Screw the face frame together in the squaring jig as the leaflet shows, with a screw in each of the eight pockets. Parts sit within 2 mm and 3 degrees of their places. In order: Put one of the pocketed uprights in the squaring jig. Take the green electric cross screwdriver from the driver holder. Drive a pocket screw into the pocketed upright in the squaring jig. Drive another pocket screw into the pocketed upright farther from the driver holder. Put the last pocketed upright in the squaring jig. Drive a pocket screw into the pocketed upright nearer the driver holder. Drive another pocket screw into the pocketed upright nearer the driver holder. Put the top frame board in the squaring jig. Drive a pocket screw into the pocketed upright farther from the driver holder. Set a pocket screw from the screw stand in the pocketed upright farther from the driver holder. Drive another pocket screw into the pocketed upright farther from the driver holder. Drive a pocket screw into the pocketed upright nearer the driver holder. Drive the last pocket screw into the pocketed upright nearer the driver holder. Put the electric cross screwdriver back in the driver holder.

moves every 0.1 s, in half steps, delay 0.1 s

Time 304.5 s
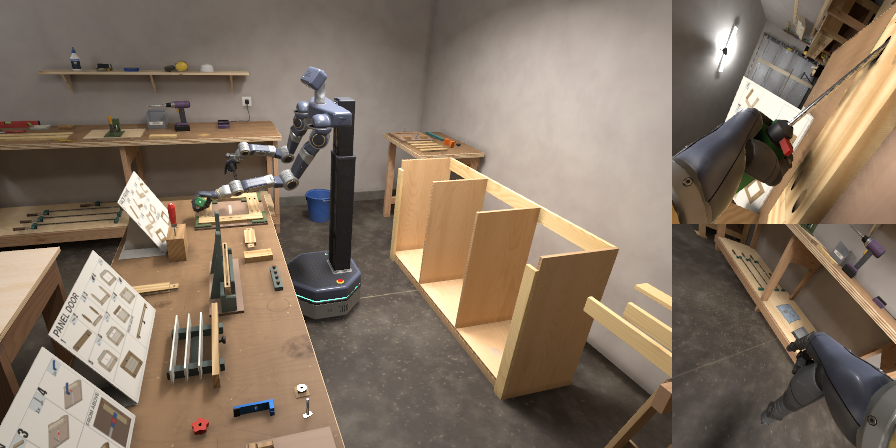C525 R328722901490599500426493567072t515488623i515605624m506543574r490540566l479539560e418691926 L319718746449575458585552490000t516464619i521452622m505457620r488454620l469445610e435692800

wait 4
L491506534
L495504527
L500500512
L505496497
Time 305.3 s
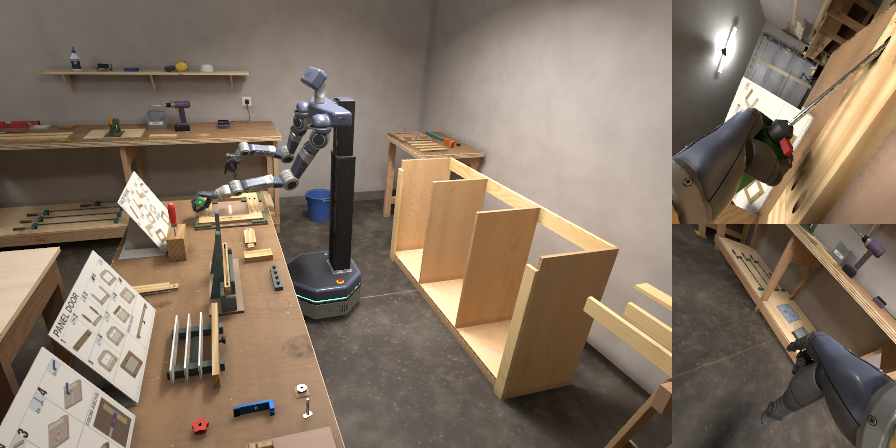C525 R328722901490600500426493567072t515488623i515605624m506543574r490540566l479539560e418691926 L319718746449575458585552489000t516464619i521452622m505457620r488454620l469445610e435692800

L511492479
L517484463e500502486
L520468452t501476490e494498487
L518458453501496502500e490494488
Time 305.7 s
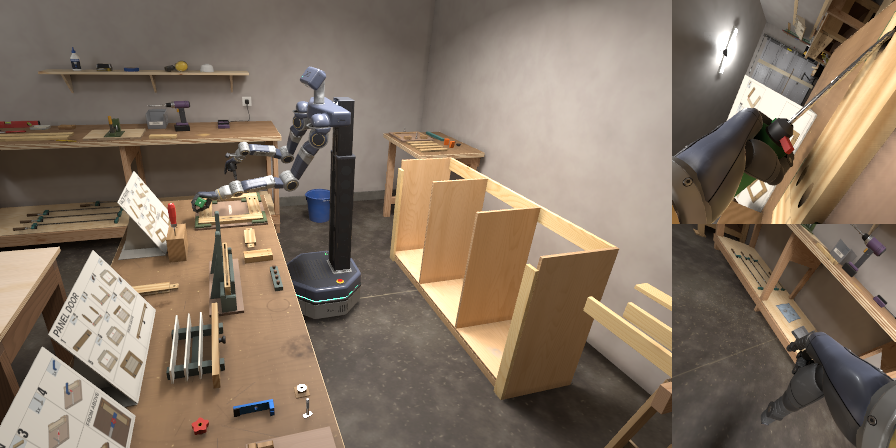C525 R328723903490600499426493567072t515488623i515605624m506543574r490540566l479539560e419691926 L320717742448574457584552489000t518463619i521451622m505457620r488454620l471445610e436693797

L510442460504496502500e481486493
L507428470509496504500e472480501
L502418480513494506500e467476507
L499420491515494505500e466472510
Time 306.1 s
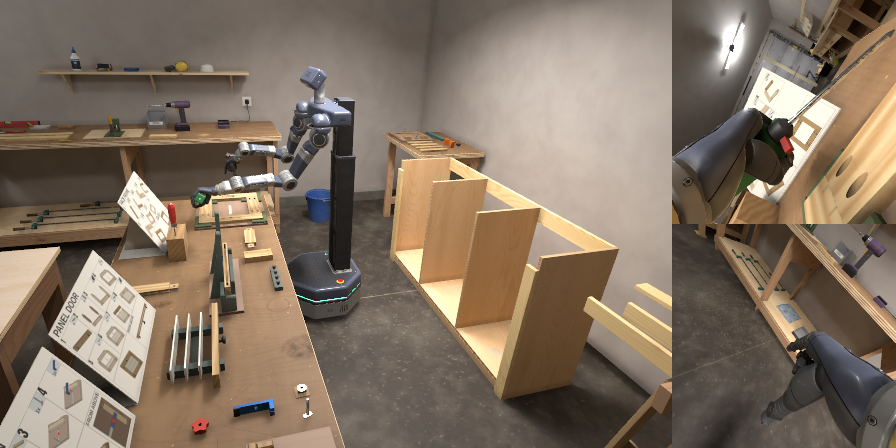C525 R328722902490600499426493567072t515488623i515605624m506543574r490540566l479539560e418691926 L323705733448574458583555493000t518463619i521451622m505457620r488454620l471445610e433691795

L498438497512496504500e471476506
L499460498507498503500e480484506
L502480499503498501500
hold
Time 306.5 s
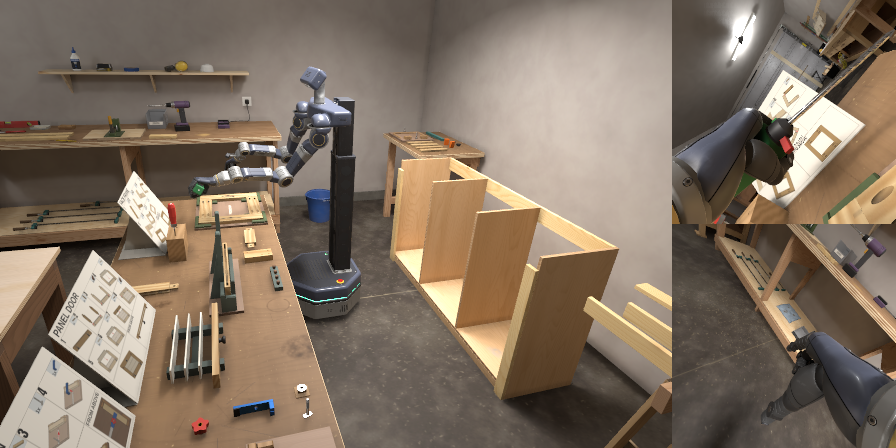C525 R328723902490600499426493567072t515488623i515605624m506543574r490540566l479539560e418691926 L322693732446576463581558501000t518463619i521451622m505457620r488454620l471445610e428686797

hold
hold
B501502495
B505510482
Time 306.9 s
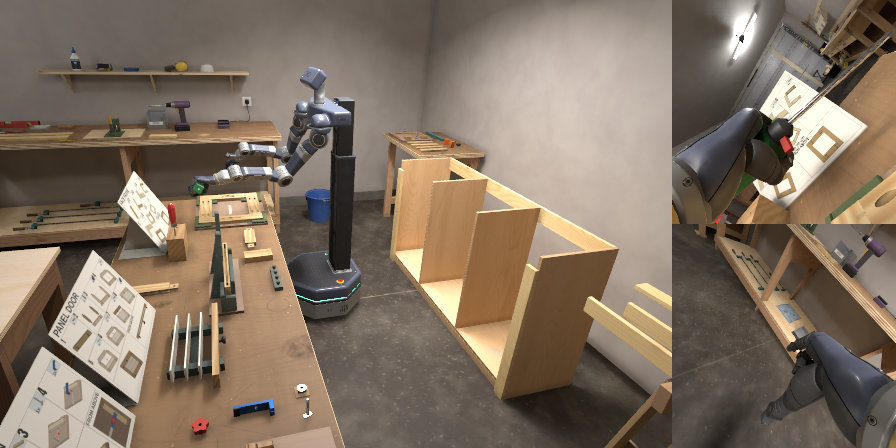C525 R328722902490600499426493567072t515488623i515605624m506543574r490540566l479539560e418691926 L322692732447576463581558501000t518463619i521451622m505457620r488454620l471445610e428686797

L502498499 B511519464
B515527450
Lt500476491 B517531442
B518532441
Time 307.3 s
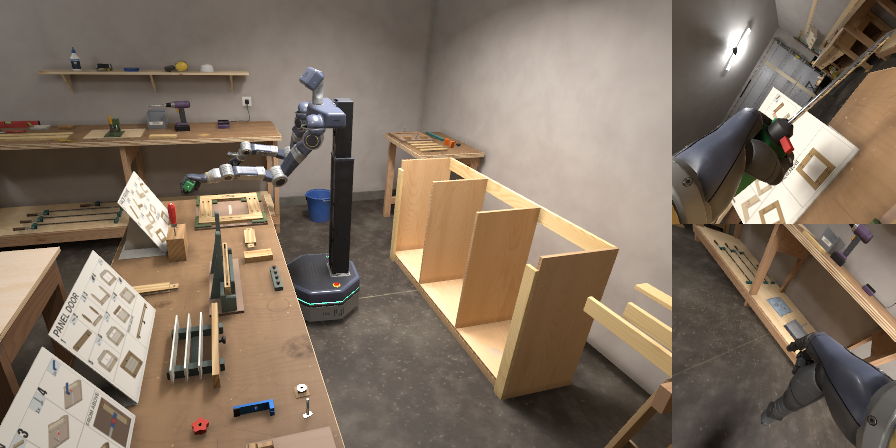C525 R333723910490600501434493575072t515488623i515605624m506543574r490540566l479539560e424691924 L306692742442576469581558492000t518463619i521451622m505457620r488454620l471445610e421686795

B516528448
B511520462
B506510479
hold
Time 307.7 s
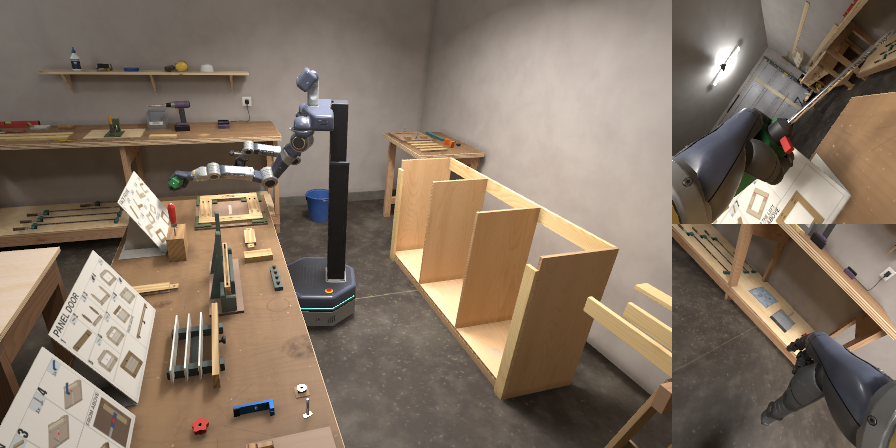C525 R339722917490600502446493584072t515488623i515605624m506543574r490540566l479539560e432691918 L289692755439576478579558480000t518463619i521450622m505457620r488454620l471445610e409686792

hold
hold
hold
hold
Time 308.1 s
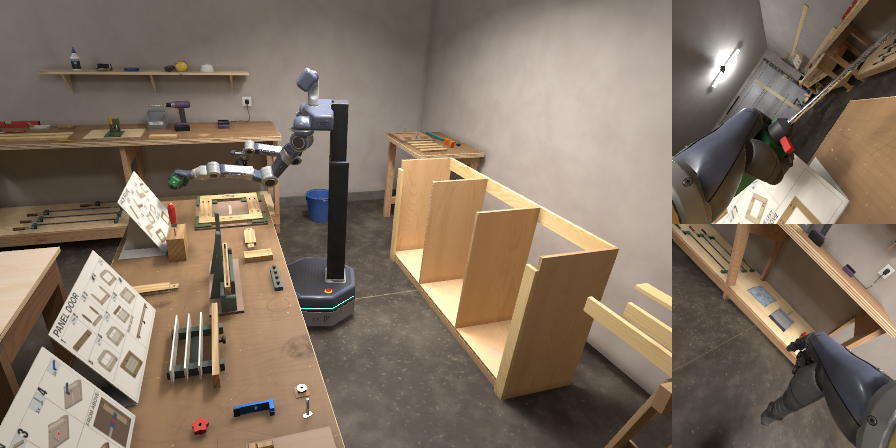C525 R340722919490600502446493584072t515488623i515605624m506543574r490540566l479539560e433691918 L289692757439576478579558480000t518463619i521450622m505457620r488454620l471445610e409686792

hold
hold
Lt499476490l501504499
hold
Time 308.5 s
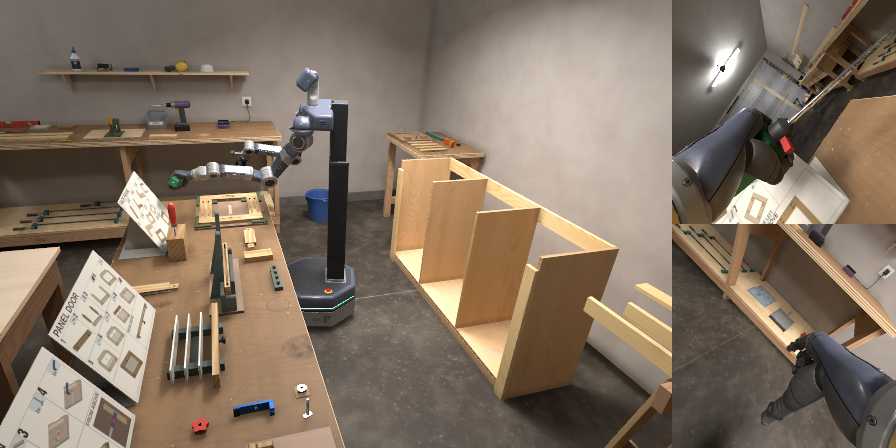C525 R339722918490600502446493584072t515488623i515605624m506543574r490540566l479539560e433691918 L289692756439576478579558480000t518463619i521450622m505457620r488454620l470445610e408686792

hold
L506492491497498499500
L513486475493496497500
L522476453489494493500
L532464430482492490500
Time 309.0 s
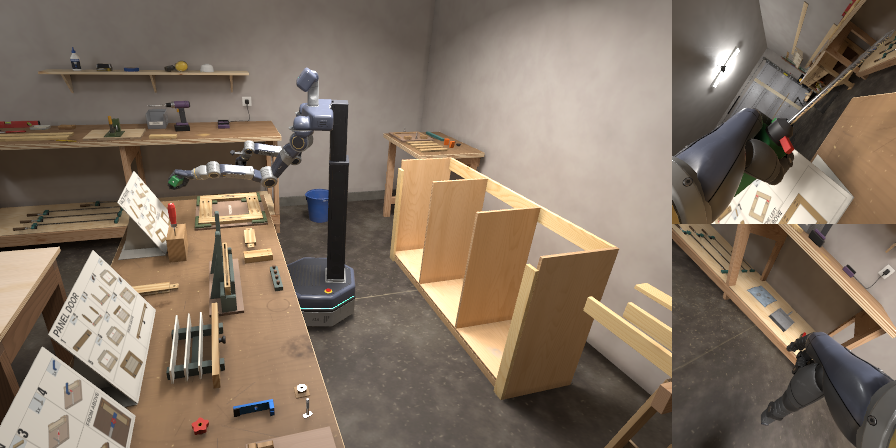C525 R339722919490600502446493584072t515488623i515605624m506543574r490540566l479539560e433691918 L290691754440576475580557480000t517463619i521450622m505457620r488454620l470446610e408686792

L537456420476490489500
L538456417474488488500
L538456417474486488500e480484487
L538454414474486488500e477480486
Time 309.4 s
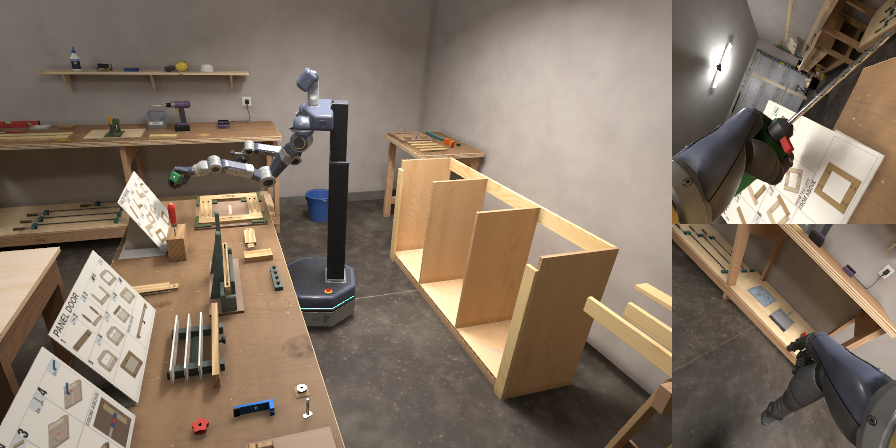C525 R339722918490600502446493584072t515488623i515605624m506543574r490540566l479539560e433691918 L297683737448575459585547477000t517463619i521450622m505457620r488454620l470446610e406685788

L537452416473486487500
L537452416472486485500
L536450418473486487500
L534452419473486487500
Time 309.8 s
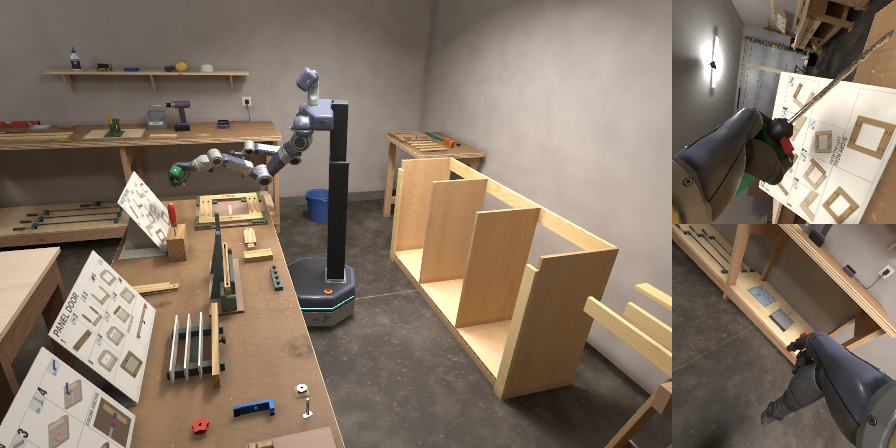C525 R339722918490600502446493584072t515488623i515605624m506543574r490540566l479539560e433691918 L306673717460568439592534478000t517463619i521450622m505457620r488454620l470445610e402681784

L533454420470486486500
L531454421470484486500
L530456424470484486500e482482476
L528458428470486486500e485482476
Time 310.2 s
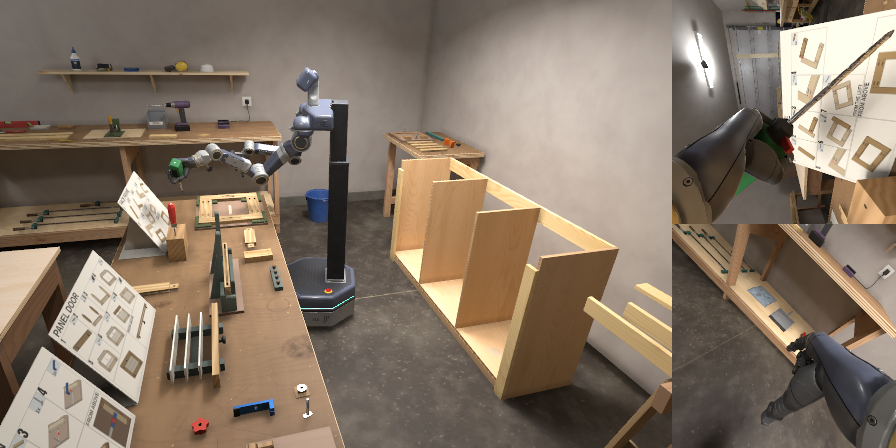C525 R339722918490600502446493584072t515488623i515605624m506543574r490540566l479539560e433691918 L313663699475556421597519483000t517463619i521450622m505457620r488454620l470445610e398678777

L525462430470486486500e488484474
L525462430471486488500
L522466434471486488500
L521468435470484486500
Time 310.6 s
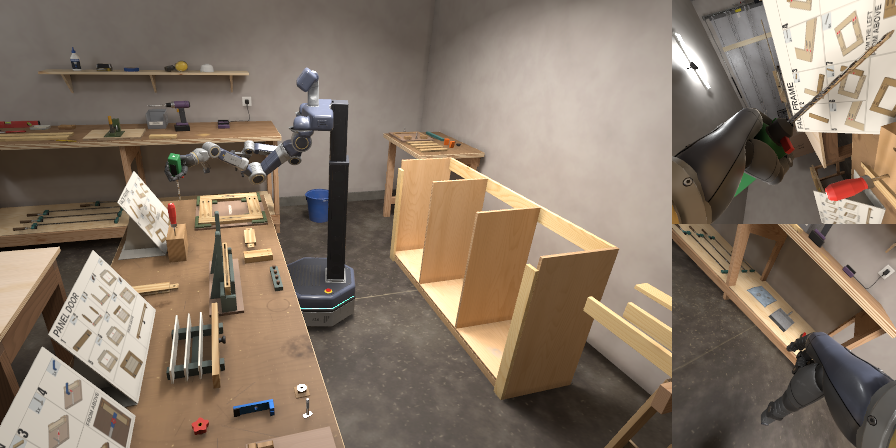C525 R339722918490600502446493584072t515488623i515605624m506543574r490540566l479539560e433691918 L319654682489539408599506491000t517463619i521450622m505457620r488454620l470445610e395674771

L517472437470486486500
L514474437471486488500
L514478439471486488500t498476490
L511484443472486489500
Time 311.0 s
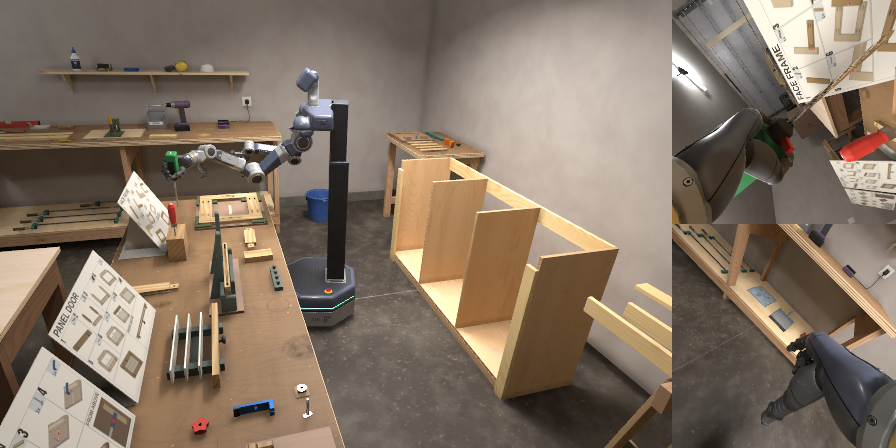C525 R339722918490600502446493584072t515488623i515605624m506543574r490540566l479539560e433691918 L323647667503517401600494502000t517463619i521450622m505457620r488454620l470445610e395672764

L509500454477490491500
L507516470486494492500
L505532485493496497500
L505538497e508512505
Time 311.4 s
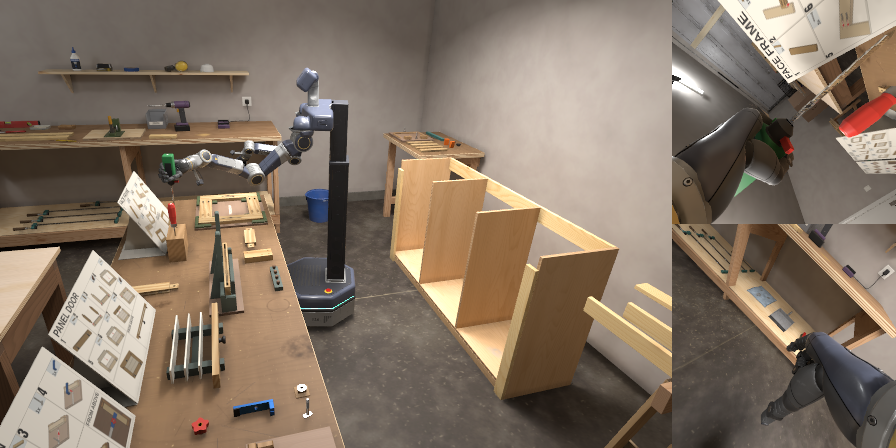C525 R339722918490600502446493584072t515488623i515605624m506543574r490540566l479539560e433691918 L325647657512499401599488512000t517463619i521450622m505457620r488454620l470445610e396672758

L504534502500500500500e505510508
L502522503
L504510502
L503500501
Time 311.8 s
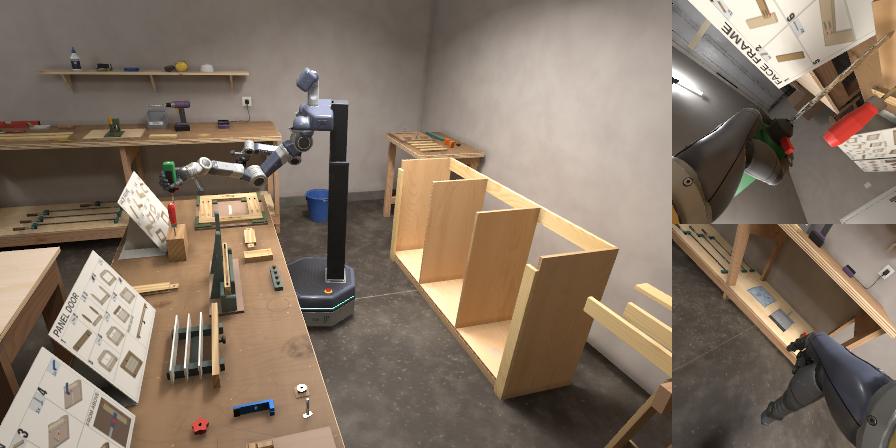C525 R339722918490600502446493584072t515488623i515605624m506543574r490540566l479539560e433691918 L325655656513498401598487513000t517463619i521450622m505457620r488454620l470445610e398675759

hold
hold
L504496502503500501500
hold
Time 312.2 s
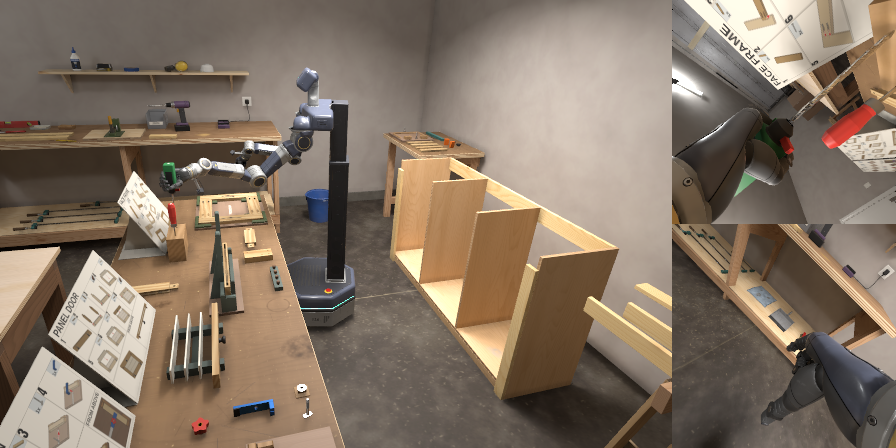C525 R339722918490600502446493584072t515488623i515605624m506543574r490540566l479539560e433691918 L325655656513498401598487513000t517463619i521450622m505457620r488454620l470445610e398675759

L503496501501500502500
L506500498
L510502496501500502500
L512504493
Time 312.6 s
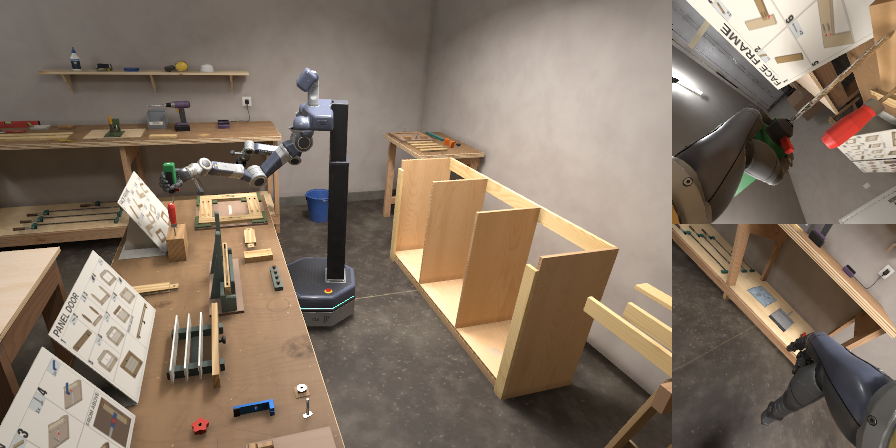C525 R339722918490600502446493584072t515488623i515605624m506543574r490540566l479539560e433691918 L325656656513498401598488513000t517463619i521450622m505457620r488454620l470445610e398675759

L512504493501500502500
L506506494
L501506497
L500506500
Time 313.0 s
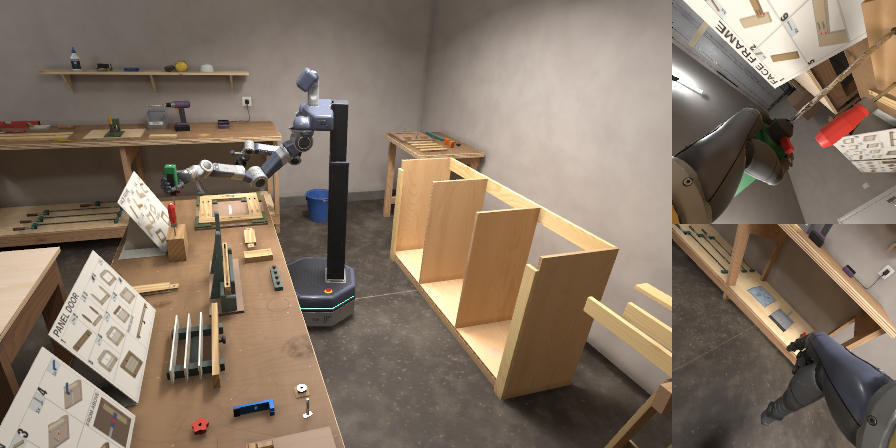C525 R339722918490600502446493584072t515488623i515605624m506543574r490540566l479539560e433691918 L327657654513499401599489513000t517463619i521450622m505457620r488454620l470445610e399676759

L503506501
L503510501
L503510501
L503506501
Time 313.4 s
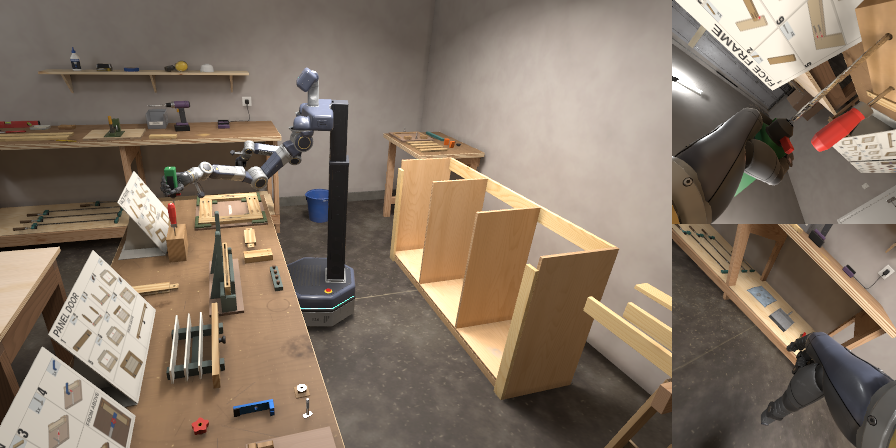C525 R339722918490600502446493584072t515488623i515605624m506543574r490540566l479539560e433691918 L326660654513499401599489513000t517463619i521450622m505457620r488454620l470445610e399676758

L503502501
hold
hold
hold
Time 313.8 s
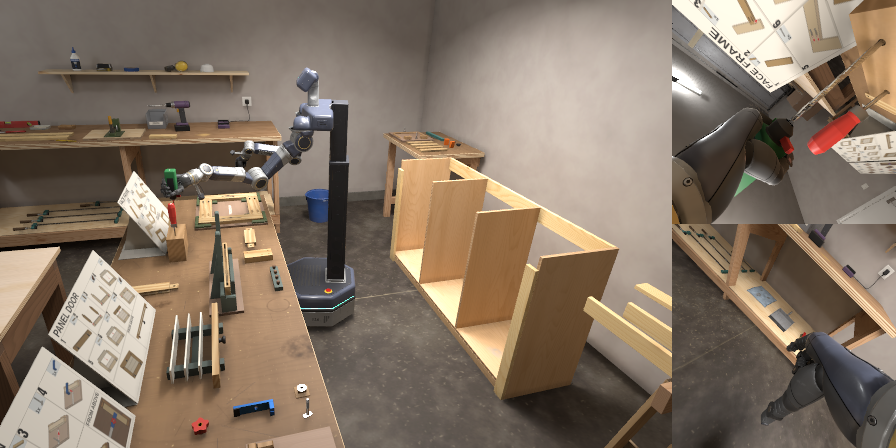C525 R339722918490600502446493584072t515488623i515605624m506543574r490540566l479539560e433691918 L326661654513499401599489513000t517463619i521450622m505457620r488454620l470445610e400677758

hold
L502496503
L503496505
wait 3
L504506502
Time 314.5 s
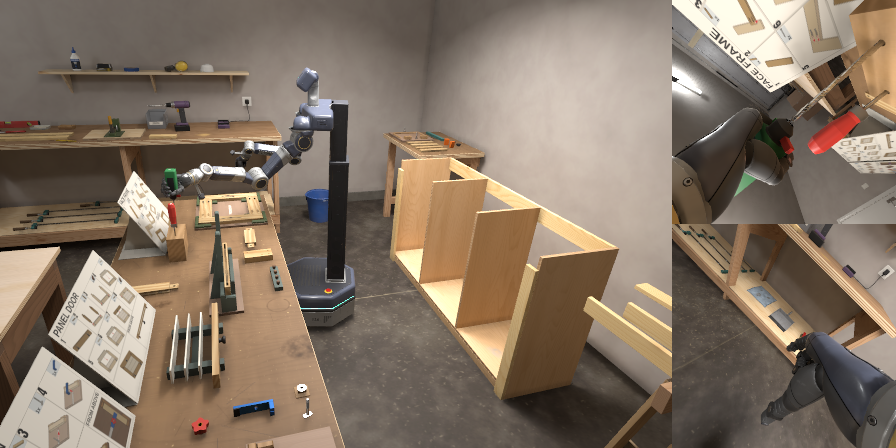C525 R339722918490600502446493584072t515488623i515605624m506543574r490540566l479539560e433691918 L326661654513498401599489513000t517463619i521450622m505457620r488454620l470445610e400677758

L504516502
L501534502
L501548502503500501500
L501558502
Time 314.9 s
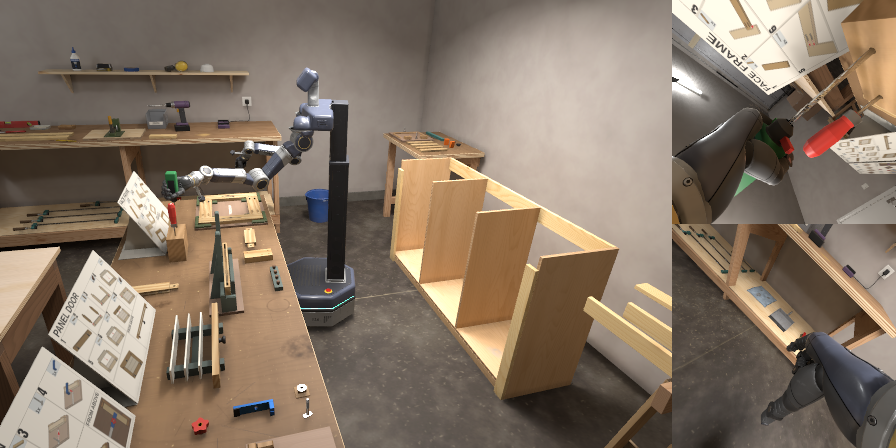C525 R339722918490600502446493584072t515488623i515605624m506543574r490540566l479539560e433691918 L326665654513498401599489513000t517463619i521450622m505457620r488454620l470445610e401678758

L502560503
L502552503
L502542503
L502530503
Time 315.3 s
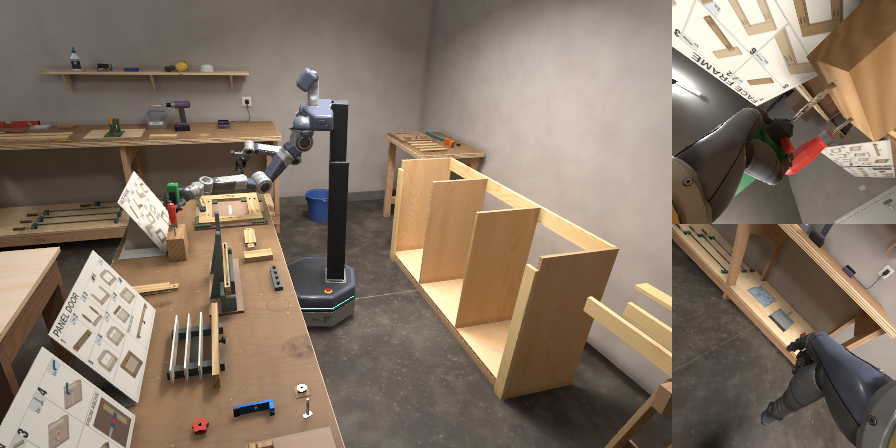C525 R339722918490600502446493584072t515488623i515605624m506543574r490540566l479539560e433691918 L326678654513498401599489513000t517463619i521450622m505457620r488454620l470445610e405682756

L502522503
L503516505
L503510505
hold
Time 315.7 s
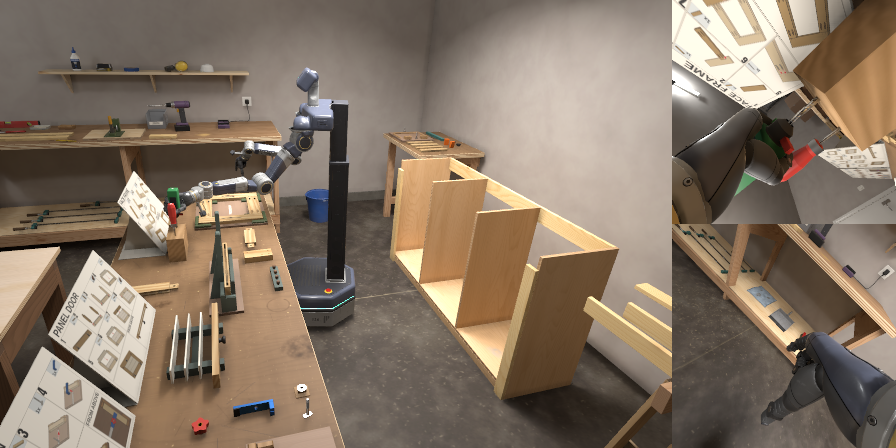C525 R339722918490600502446493584072t515488623i515605624m506543574r490540566l479539560e433691918 L326683654513498401599489513000t516463619i521450622m505457620r488454620l470445610e407683755

hold
hold
L503506505500502500500t499488496i499508497l501502500
Lt500499500i500501500l500500501
Lt500501500i500499500m500498500r500498500l500499500
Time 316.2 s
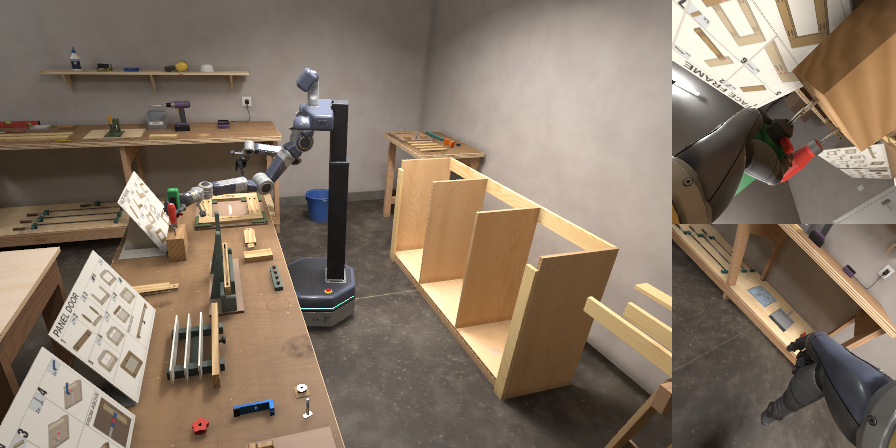C525 R339722918490600502446493584072t515488623i515605624m506543574r490540566l479539560e433691918 L326683654513498401599489513000t516464619i521450622m505457620r488454620l469445610e407683755

Lt500501500i500498500m500496501r500497500l500498500
Lt500501500i500498500m500495501r500495500l501498499
Lt499507502i501490501m500486503r500492500l501489499
Lt499520503i500479501m500478503r500474502l505479498
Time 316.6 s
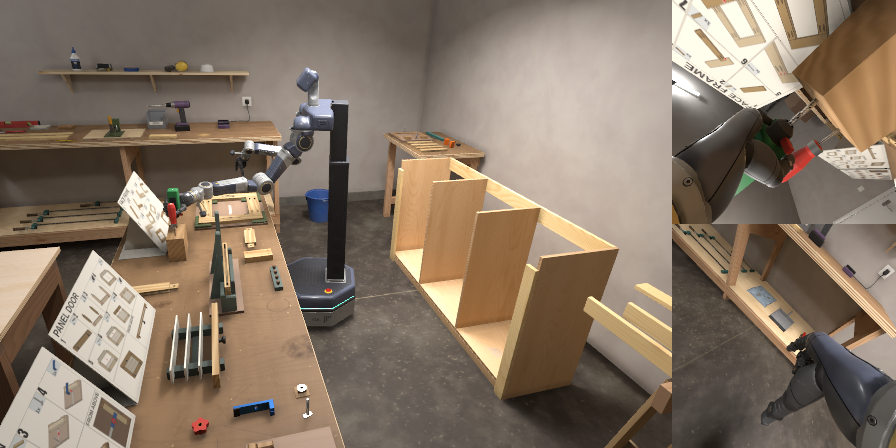C525 R339722918490600502446493584072t515488623i515605624m506543574r490540566l479539560e433691918 L326683654513499401599489513003t517468620i521446623m505454620r488451620l469441611e407683755

Lt499533503i500468501m500468504r500470502l507471497
Lt499536500i500458497m499469503r500468501l504472496
Lt499520500i500476500m499478502r500479500l500484497
Lt500503500i500493501m499484500r500489500l499496499
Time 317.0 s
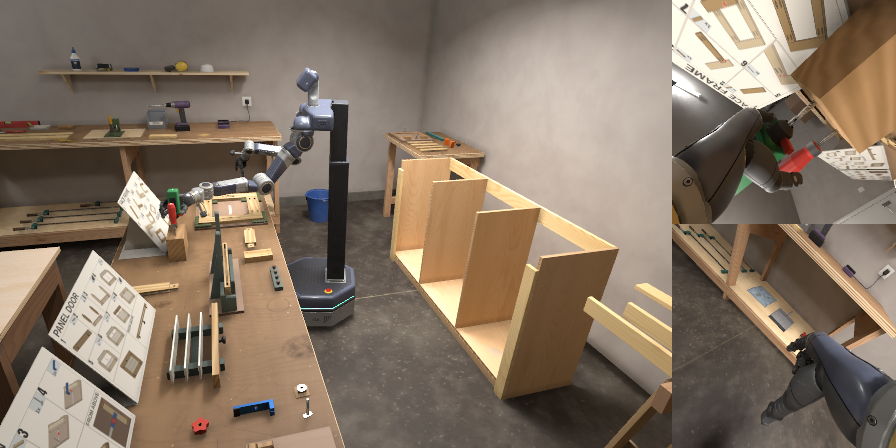C525 R339722918490600502446493584072t515488623i515605624m506543574r490540566l479539560e433691918 L326684654512499401599489512071t515501624i521410625m505419625r488419622l474409608e407683755

Lt500495501i499504502r499492499l499499499
hold
Lt500498500i500502500
L502498503r500499500
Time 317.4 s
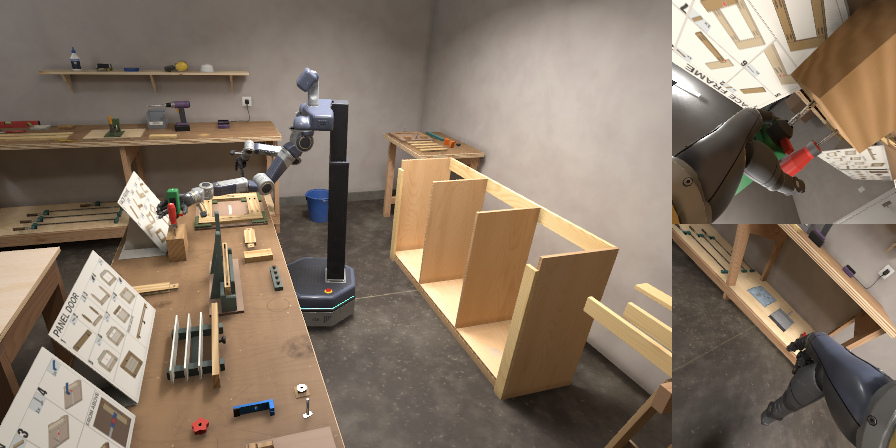C525 R339722918490600502446493584072t515488623i515605624m506543574r490540566l479539560e433691918 L326684654512499401599489512085t515504624i521403625m504404625r487404622l473406607e407683755

L500498512
L500498526
L498498542
L497498552
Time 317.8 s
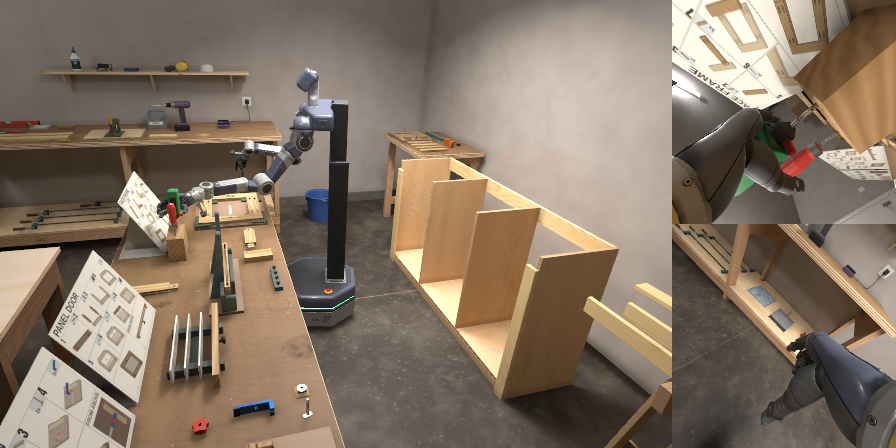C525 R339722918490600502446493584072t515488623i515605624m506543574r490540566l479539560e433691918 L326684657512499401599489512084t515503624i521404625m504404625r487403622l473406607e407684757

L496498557
L495498560e502510537
L495500560
L495498560
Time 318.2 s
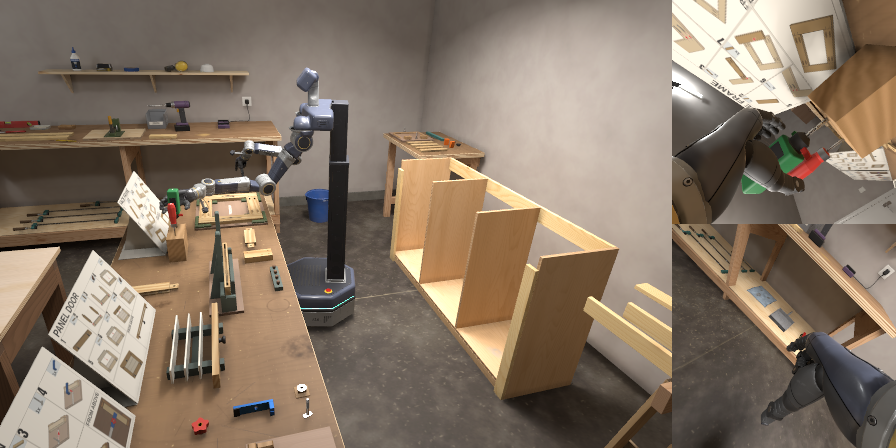C525 R339722918490600502446493584072t515488623i515605624m506543574r490540566l479539560e433691918 L324684669512499401599489512084t515503624i521404625m504404625r487403622l473406607e409687764

L497498559
L496498557
L496500554
L497500544
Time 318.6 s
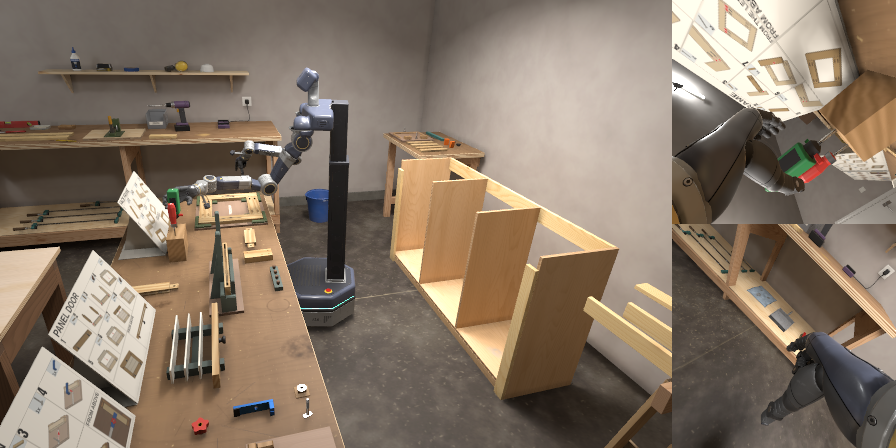C525 R339722918490600502446493584072t515488623i515605624m506543574r490540566l479539560e433691918 L323684682512499401599489512084t515503624i521404625m504404625r487403622l473406607e411690770

L498500530
L500498514
hold
L503498501
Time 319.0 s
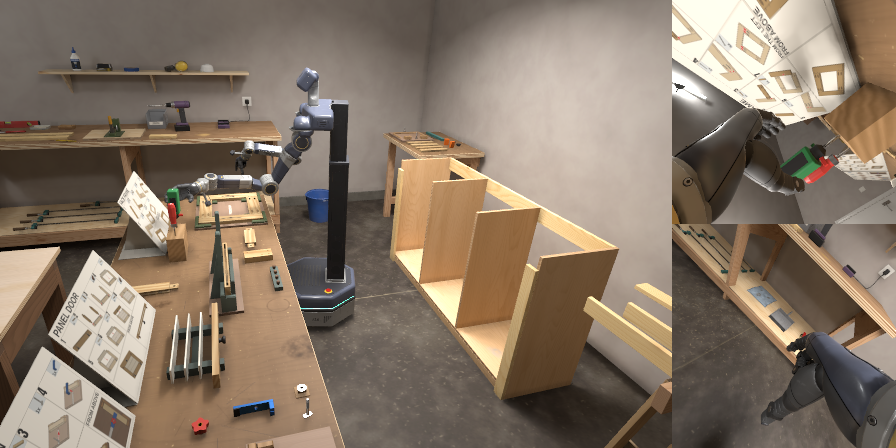C525 R339722919490600502446493584072t515488623i515605624m506543574r490540566l479539560e433691918 L322684689512499401599489512084t515503624i521404625m504404625r487403622l473406607e412691773

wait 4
L501500497
hold
L502500499
hold
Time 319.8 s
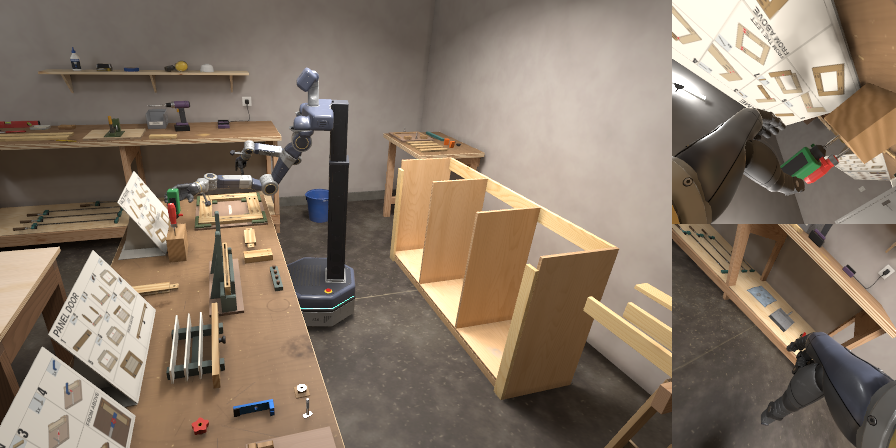C525 R339722918490600502446493584072t515488623i515605624m506543574r490540566l479539560e433691918 L322684689512498401599489513084t515503624i521404625m504404625r487403622l473406607e411690773

hold
hold
hold
hold
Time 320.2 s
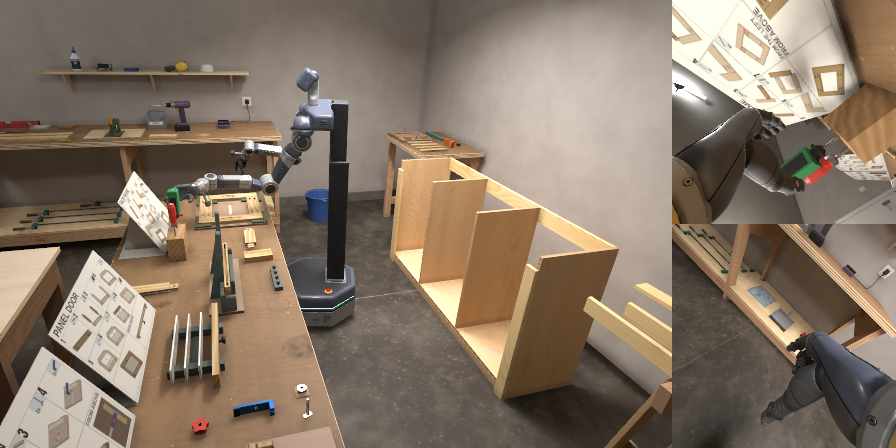C525 R339722918490600502446493584072t515488623i515605624m506543574r490540566l479539560e433691918 L322685689512498401599489512084t515503624i521404625m504404625r487403622l473406607e412690773

hold
hold
hold
hold
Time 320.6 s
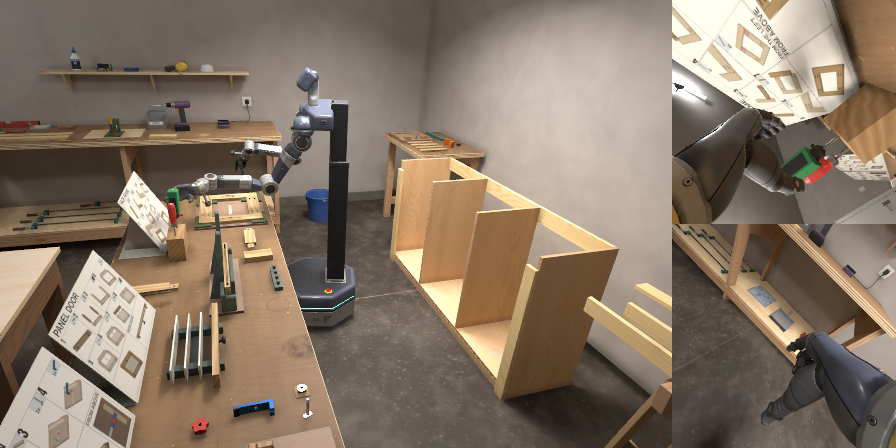C525 R339722918490600502446493584072t515488623i515605624m506543574r490540566l479539560e433691918 L322685689512499401599489512084t515503624i521404625m504404625r487403622l473406607e412690773

done
